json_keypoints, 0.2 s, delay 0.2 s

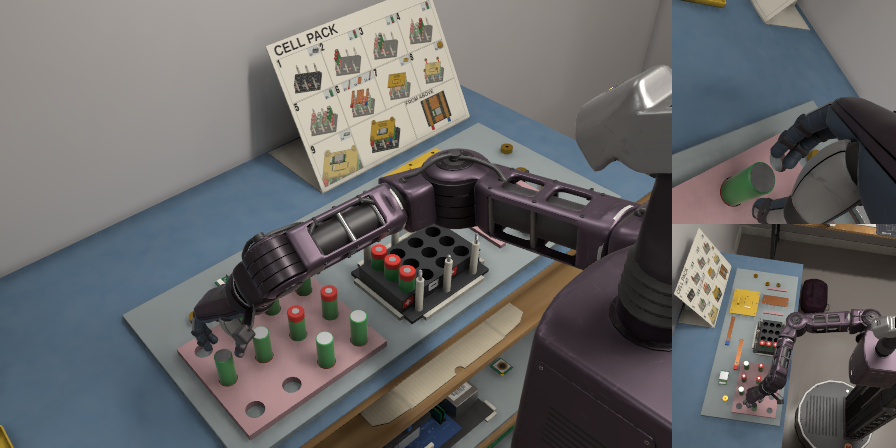R 519 169 956, -1 0 -100, 91 41 -1, 33, tips 12 17 105, 20 63 106, 6 62 105, -8 34 55, -18 33 50. Base. Camera -83 443 1708, 59 -48 -65, -66 -75 -4
{"arm": {"points": [519.8, 169.7, 1075.7, 494.7, 158.2, 956.0, 543.3, 180.0, 955.5], "thumb": [12.4, 16.5, 104.6], "index": [20.0, 62.6, 106.0], "middle": [5.5, 62.1, 105.4], "ring": [-8.0, 34.1, 55.1], "little": [-17.6, 32.9, 50.1]}, "base": [0.0, 0.0, 0.000]}

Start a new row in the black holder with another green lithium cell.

{"arm": {"points": [520.4, 173.2, 1055.4, 496.5, 162.8, 935.3, 545.3, 183.9, 935.5], "thumb": [12.2, 16.6, 104.7], "middle": [5.5, 62.1, 105.5], "ring": [-8.1, 34.1, 54.6], "little": [-17.4, 32.8, 50.1]}, "base": [-0.1, 0.0, 0.000]}
